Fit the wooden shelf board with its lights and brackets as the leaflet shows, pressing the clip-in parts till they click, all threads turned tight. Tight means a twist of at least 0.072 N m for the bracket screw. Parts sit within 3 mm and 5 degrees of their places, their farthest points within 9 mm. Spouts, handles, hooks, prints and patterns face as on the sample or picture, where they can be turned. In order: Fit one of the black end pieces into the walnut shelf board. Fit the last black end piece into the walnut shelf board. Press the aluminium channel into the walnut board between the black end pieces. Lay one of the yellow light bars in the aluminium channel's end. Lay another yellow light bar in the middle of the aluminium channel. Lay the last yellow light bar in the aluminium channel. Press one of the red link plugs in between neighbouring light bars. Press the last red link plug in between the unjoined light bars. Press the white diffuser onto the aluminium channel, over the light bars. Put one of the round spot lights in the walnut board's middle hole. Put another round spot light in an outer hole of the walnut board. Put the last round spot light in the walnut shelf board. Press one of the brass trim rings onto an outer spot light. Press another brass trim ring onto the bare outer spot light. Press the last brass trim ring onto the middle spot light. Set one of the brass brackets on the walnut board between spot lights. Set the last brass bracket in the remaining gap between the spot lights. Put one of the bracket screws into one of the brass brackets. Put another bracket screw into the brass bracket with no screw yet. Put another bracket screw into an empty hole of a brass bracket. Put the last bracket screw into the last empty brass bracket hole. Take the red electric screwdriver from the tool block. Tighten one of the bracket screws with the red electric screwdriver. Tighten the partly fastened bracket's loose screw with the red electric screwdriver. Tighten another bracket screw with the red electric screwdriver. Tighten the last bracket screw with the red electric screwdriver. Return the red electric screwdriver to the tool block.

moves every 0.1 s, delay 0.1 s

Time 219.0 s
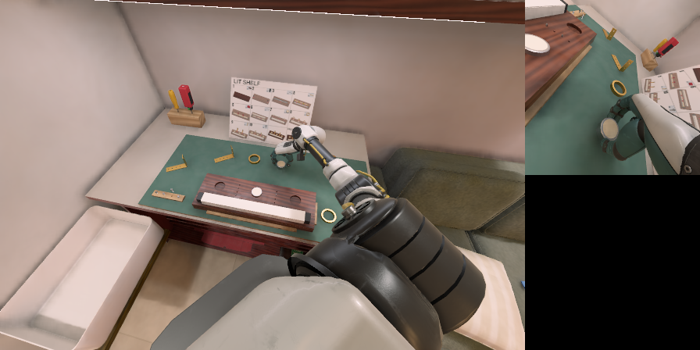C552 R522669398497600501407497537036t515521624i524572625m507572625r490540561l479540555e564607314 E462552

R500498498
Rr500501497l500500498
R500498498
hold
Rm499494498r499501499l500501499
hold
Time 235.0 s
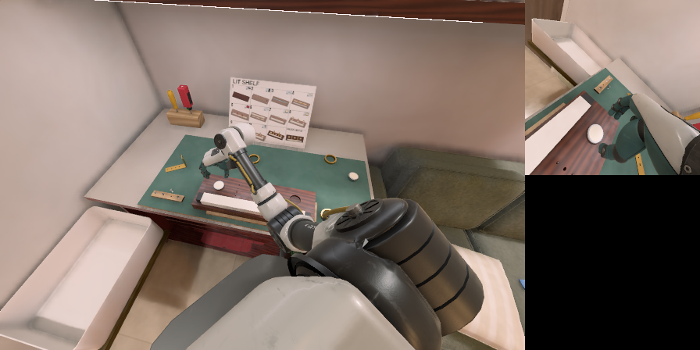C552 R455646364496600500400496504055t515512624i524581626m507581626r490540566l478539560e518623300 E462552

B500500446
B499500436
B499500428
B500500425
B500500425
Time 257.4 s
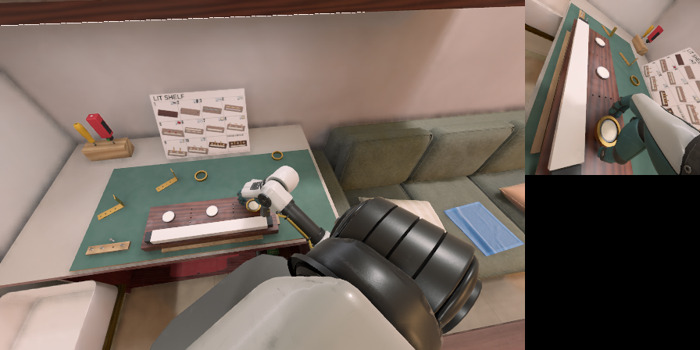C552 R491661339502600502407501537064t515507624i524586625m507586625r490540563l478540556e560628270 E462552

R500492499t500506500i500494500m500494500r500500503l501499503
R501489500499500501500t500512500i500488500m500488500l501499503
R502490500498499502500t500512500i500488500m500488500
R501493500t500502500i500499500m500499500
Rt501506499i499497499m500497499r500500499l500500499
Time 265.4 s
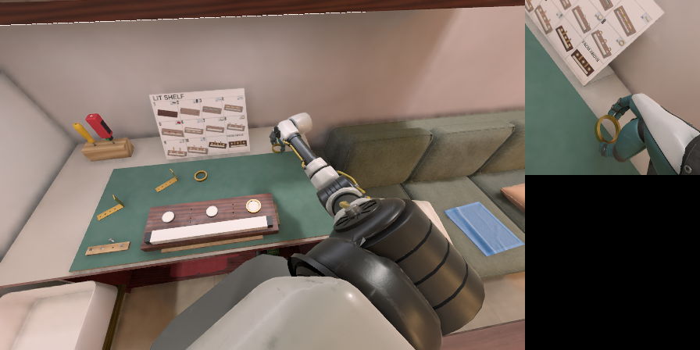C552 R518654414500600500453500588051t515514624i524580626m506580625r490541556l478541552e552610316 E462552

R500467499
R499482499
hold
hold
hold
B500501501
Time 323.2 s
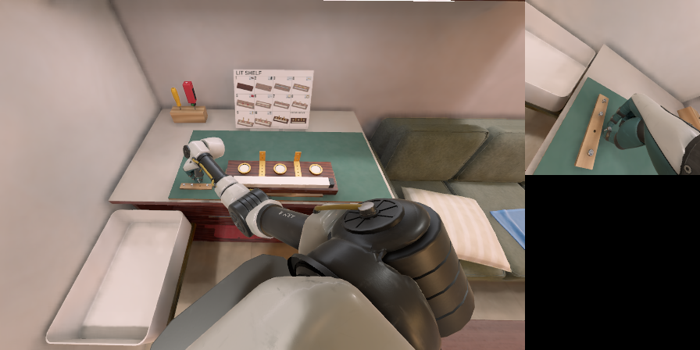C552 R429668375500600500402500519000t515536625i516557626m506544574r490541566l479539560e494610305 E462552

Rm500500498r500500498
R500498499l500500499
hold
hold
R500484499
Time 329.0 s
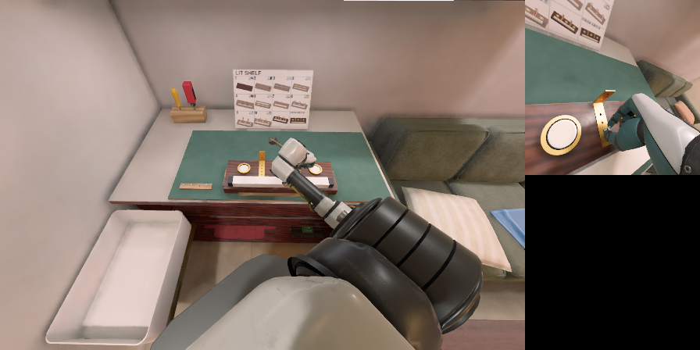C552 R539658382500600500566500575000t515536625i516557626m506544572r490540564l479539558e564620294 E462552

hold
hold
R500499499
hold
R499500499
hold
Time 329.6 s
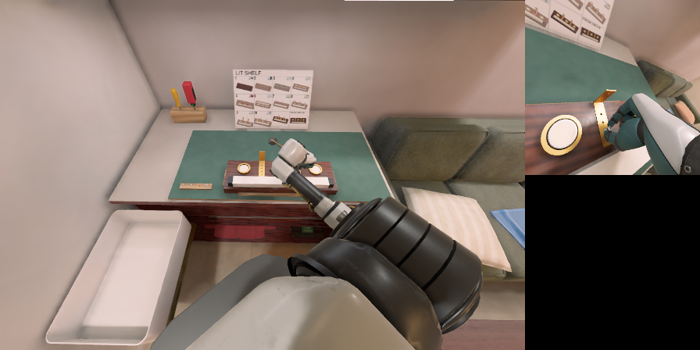C552 R539659382500600500566500575000t515536625i516557626m506544572r490540564l479539558e564620293 E462552

R499500499
R499500500
hold
hold
hold
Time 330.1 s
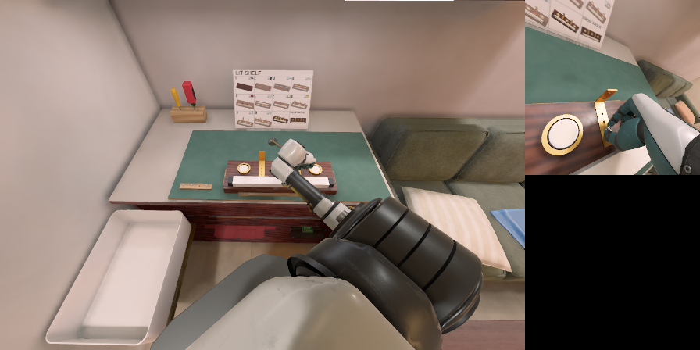C552 R539659382500600500566500575000t515536625i516557626m506544572r490540564l479539558e563621293 E462552

hold
Rt500501500i500499500
Rt500499500i500501500
Rt500497500i500503500
Rt500496500i500504500
Rt500497500
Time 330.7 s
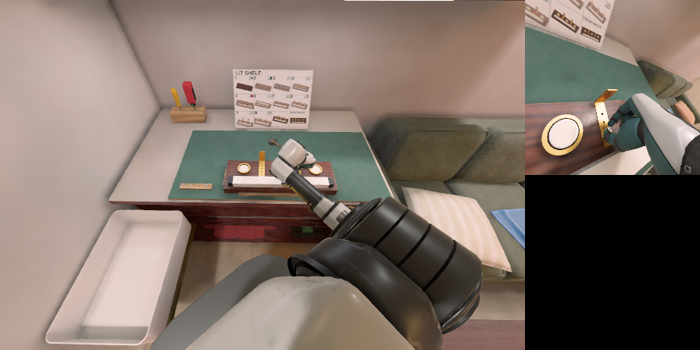C552 R539659382500600500566500575002t515534625i516559626m506544572r490540564l479539558e563621293 E462552

Rt500499500m500500501r500500501l500500501
hold
R499497499m500500502r500500502
R499487499i499500500
R499474499t500498500i499502500
R500460500
R500452500
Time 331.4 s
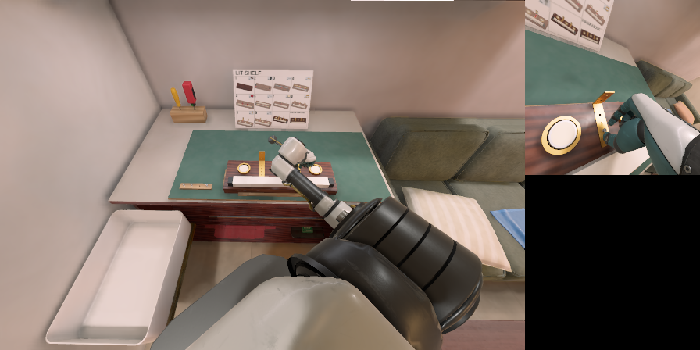C552 R539655382500600500566500575006t515532625i515562626m506544574r490540566l479539559e565620294 E462552

R499454499
R499463499
R498478499
R499490500500499500500
hold
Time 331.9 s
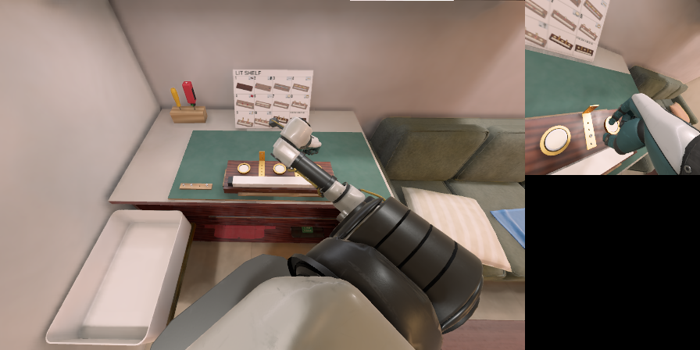C552 R539637382500600500566500575008t515530625i515563626m506544574r490540566l479539559e571612302 E462552

hold
hold
B500502504
R498498499 B498508516
B497516533
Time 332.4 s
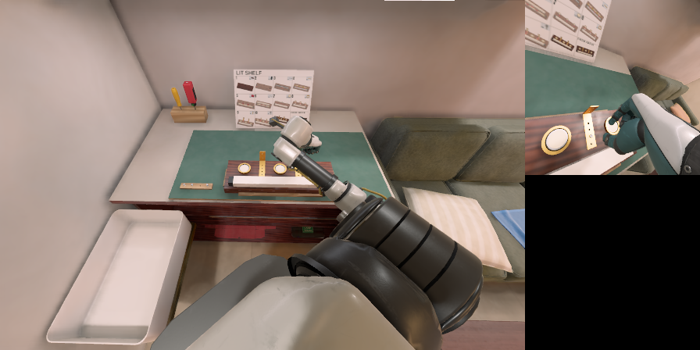C552 R539637382500600500565500576008t515530625i515563626m506544574r490540566l479539559e571612301 E462552

B495524549
B494530560
B492534568
B492534569
B492532566
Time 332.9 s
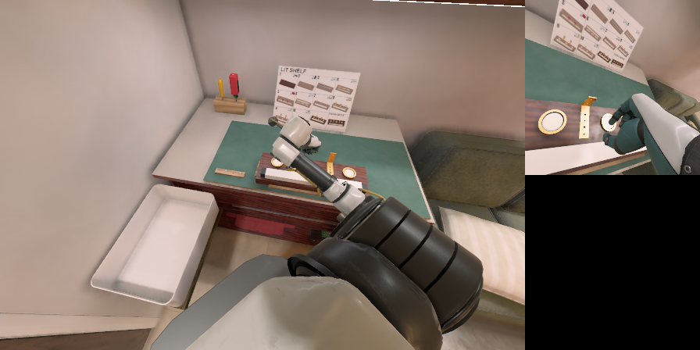C552 R539637382500600500565500576008t515530625i515563626m506544574r490540566l479539559e571612301 E462552

B494528557
B496521543
B497513527
hold
hold
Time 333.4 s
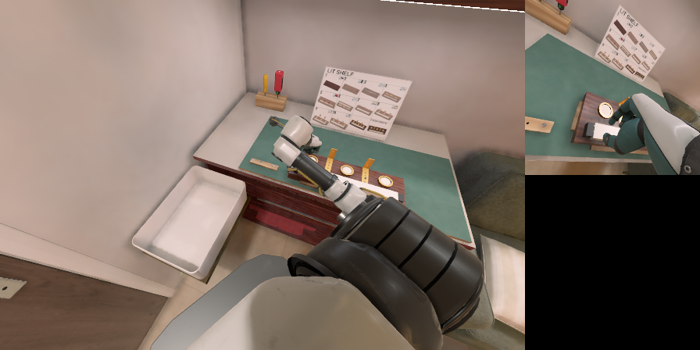C552 R540637383500600500565500576008t515530625i515563626m506544574r490540566l479539559e573612303 E462552

hold
hold
R497497498
hold
hold
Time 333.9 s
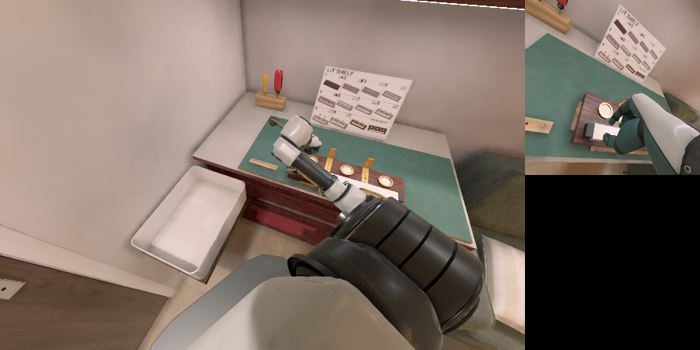C552 R539637382500600500565500576008t515530625i515563626m506544574r490540566l479539559e571612302 E462552

hold
hold
R490504504500497500500
R480509510500493500500
R466517516500489500500
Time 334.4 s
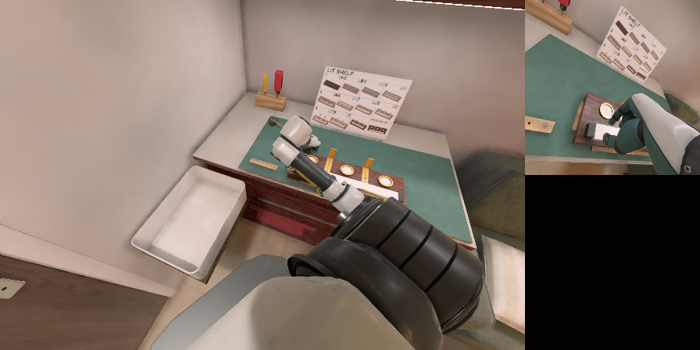C552 R537638383500600500563500577008t515530625i515563626m506544574r490540566l479539559e570613302 E462552

R459521520500486500500
R455525522500485500500
R457526522501485500500
R464528519501487500500
R474529513501490500500
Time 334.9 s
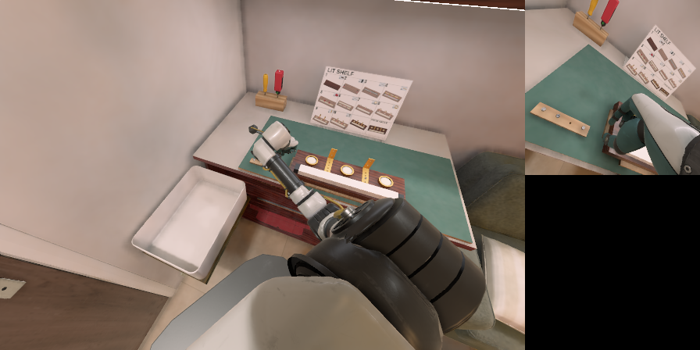C552 R519650393500600500544500590008t515530625i515563626m506544574r490540566l479539559e546622301 E462552

R485525507501494500500
R494519502
R499509500
R500503499500500500500
hold
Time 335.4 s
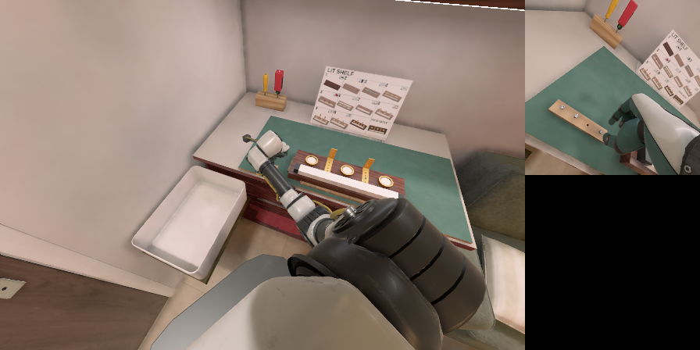C552 R513659396500600500538500593008t515530625i515563626m506544574r490540566l479539559e538624300 E462552

hold
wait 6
R500505498
R501512498
R501518498
R500517499
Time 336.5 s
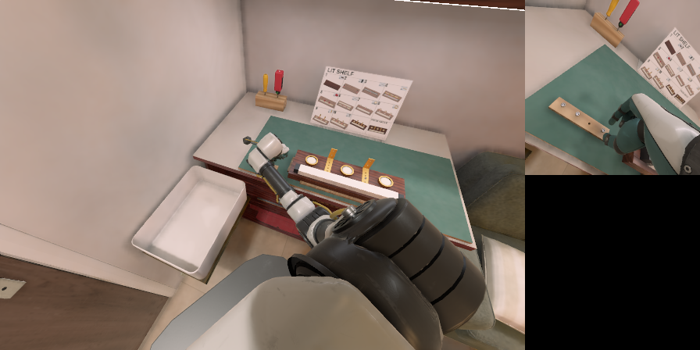C552 R514664396500600500538500593008t515530625i515563626m506544574r490540566l479539559e538624299 E462552

R499512499
R500507499
R500502499
hold
hold
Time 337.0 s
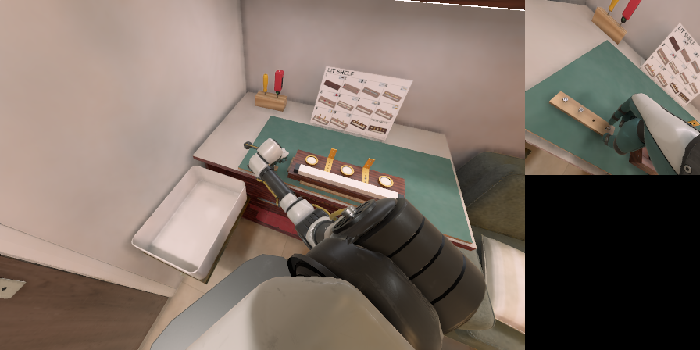C552 R514668396500600500538500593008t515530625i515563626m506544574r490540566l479539559e537625299 E462552

hold
R499498500501500500500
R499498501
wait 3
Rt500506500i501493500
hold
Rt500506500i501493500
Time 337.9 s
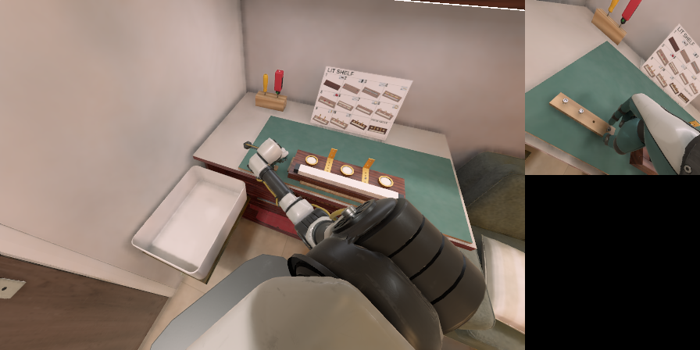C552 R513668396500600500538500593007t515531625i515562626m506544574r490540566l479539559e537625299 E462552

Rt500506499i501493499
Rt500502499i500496499
Rm500500499r500500499
Rm500500498r500500498l500500499
hold
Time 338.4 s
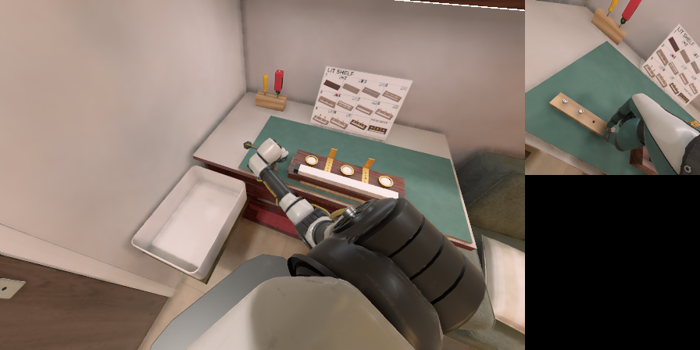C552 R513668396500600500538500593000t515535625i516556626m506544574r490540566l479539559e537625299 E462552

hold
R500485499
R502471499500501500500
R511457499500507500500
R523454498500515500500
R537465498500523500500
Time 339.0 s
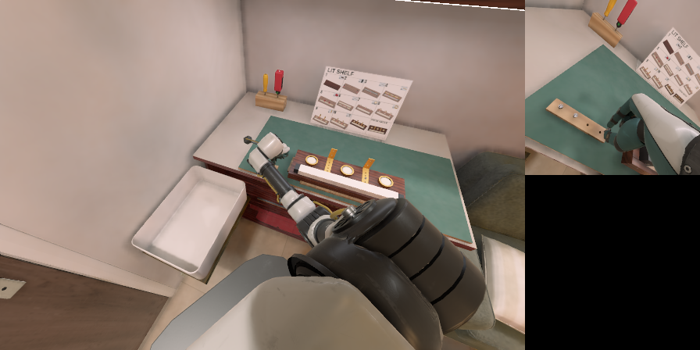C552 R516657396500600501543500590000t514535624i516556626m506544572r490540564l478539558e541623302 E462552

R546481498500529500500
R551494498499532500500
R551498499499532500500
R551498499500532500500
R551498498500533499500
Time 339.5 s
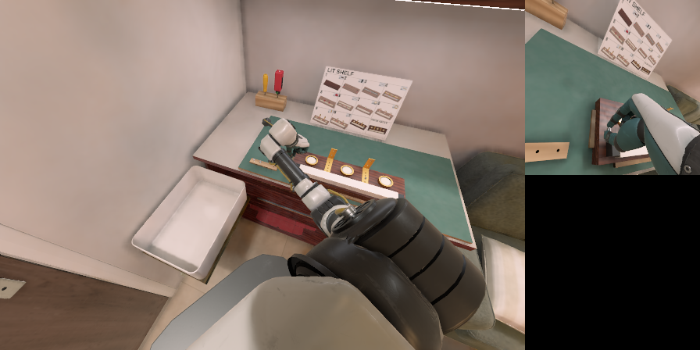C552 R538651396499600500580500560000t514535624i516556626m506544572r490540564l478539558e551617308 E462552

R552498498500533499500
R551498499500532500500
R551498499500532500500
R550499498499532500500
R546501498499529500500
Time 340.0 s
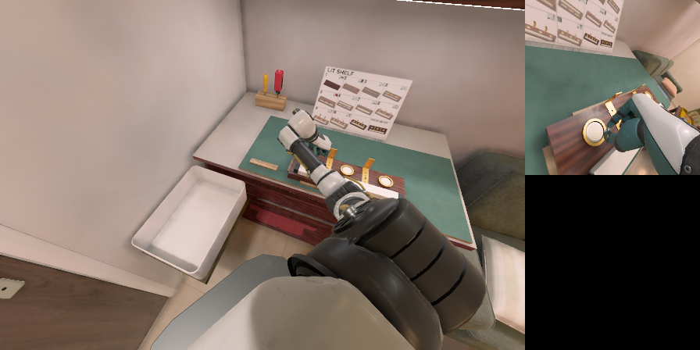C552 R563651396500600500599500510000t514535624i516556626m506544572r490540564l478539558e559609315 E462552

R540505498500525500500
R526509498500517499500
R514512498500509499500
hold
R500503499
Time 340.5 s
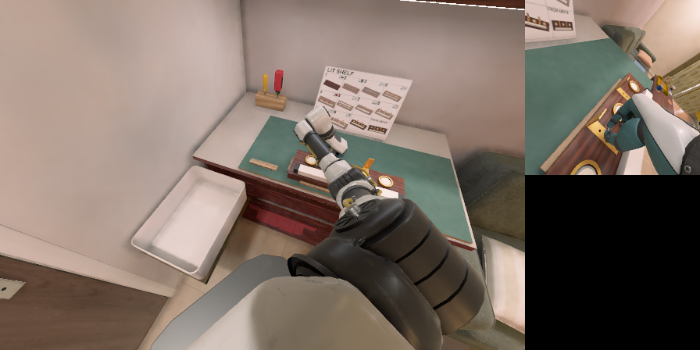C552 R577655395500600500598500479000t514535624i516556626m506544572r490540564l478539558e558605319 E462552

hold
hold
hold
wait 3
R501500500
R502502501
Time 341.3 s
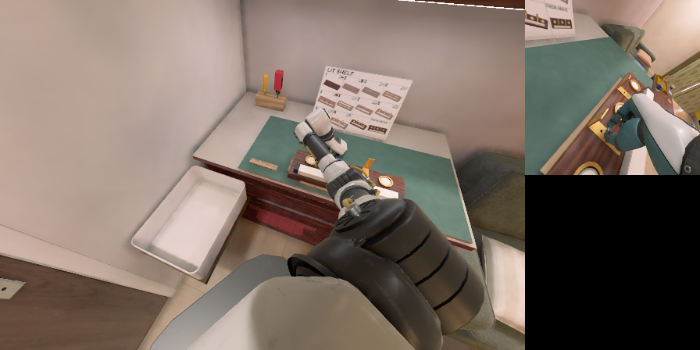C552 R577656395500600500598500479000t514535624i516556626m506544572r490540564l478539558e558605319 E462552

R501503501
R500503500
hold
R500500499
R500500499
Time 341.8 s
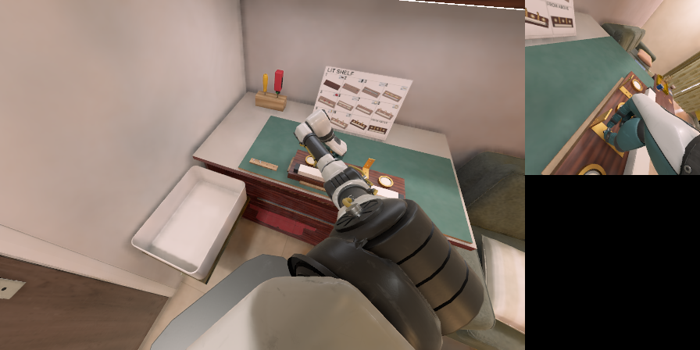C552 R578658396500600500598500479000t514535624i516556626m506544572r490540564l478539558e556605320 E462552

hold
R499499498
R499499498
hold
hold
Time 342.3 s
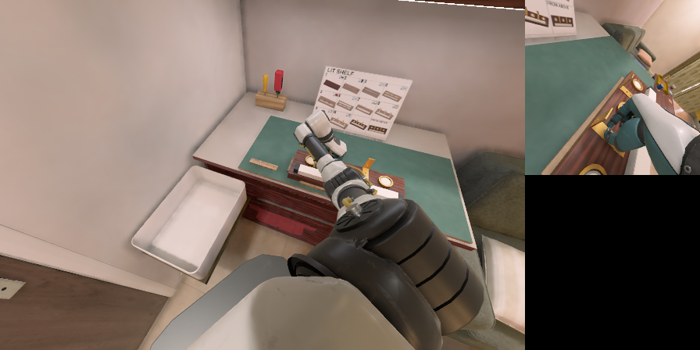C552 R578658396500600500598500479000t514535624i516556626m506544572r490540564l478539558e556605320 E462552

hold
hold
hold
hold
R500497498
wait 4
R499499499
R499500499
hold
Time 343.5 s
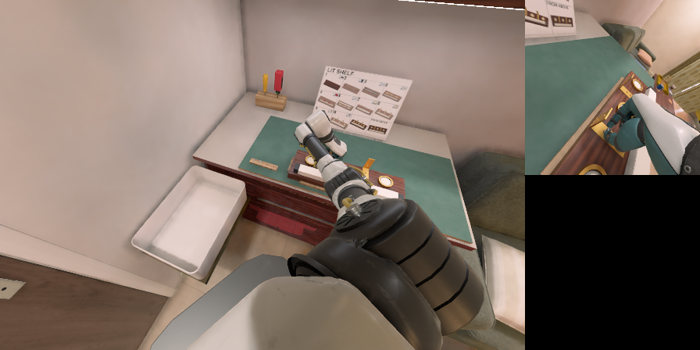C552 R578658396500600500598500479000t514535624i516556626m506544572r490540564l478539558e556605320 E462552

R500499499
R500499499
hold
R499499498
hold
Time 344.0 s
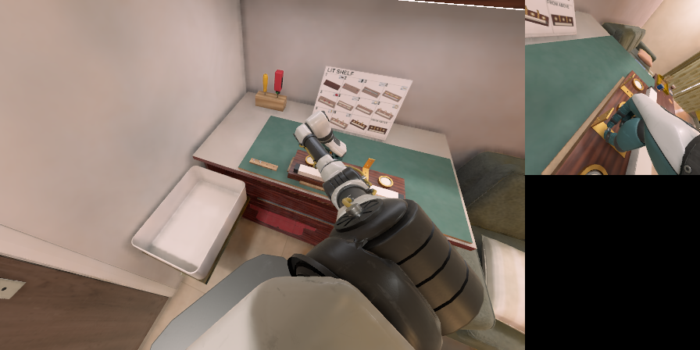C552 R578659396500600500598500479000t514535624i516556626m506544572r490540564l478539558e555605320 E462552

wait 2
Ri500498499
Rt500501500i500499500
Rt500499500i500501500
Rt500497500i500503500
Rt500495500i499504500
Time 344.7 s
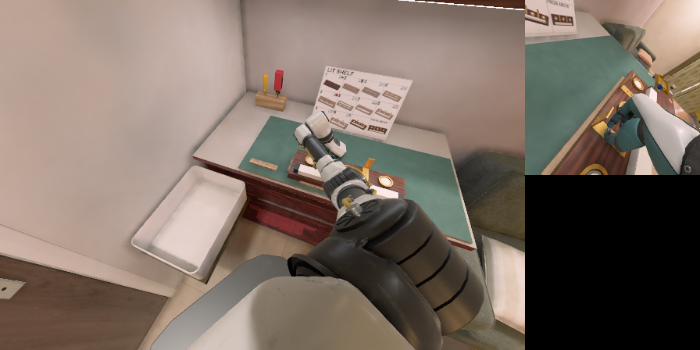C552 R578659396500600500598500479001t514534625i516556626m506544572r490540564l478539558e555605320 E462552

hold
Rt501500500i499504500m500500501r500500501l500500501
Ri500502500
R499496499t501500500i500503499m500500501r500500501
R495486499501498500500t500499500r500500501
